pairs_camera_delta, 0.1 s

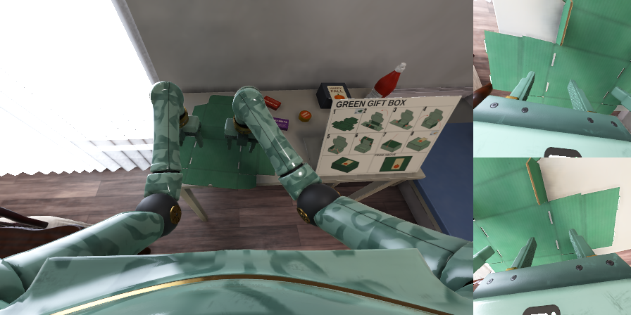R 13 -36 633, -8 48 87, 99 14 1, 65. L -166 -52 642, 8 49 87, 99 6 -12, 66. Base. Camera 583, 0 -50 -87

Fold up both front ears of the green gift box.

R: position x=+14 y=+47 z=-17 rotation rx=-0.5 ry=+1.1 rz=-1.1 grip=+7 | L: position x=-26 y=+43 z=-15 rotation rx=-0.6 ry=-1.5 rz=+0.3 grip=+7 | base forward=+0 left=+0 turn_left=+0.0
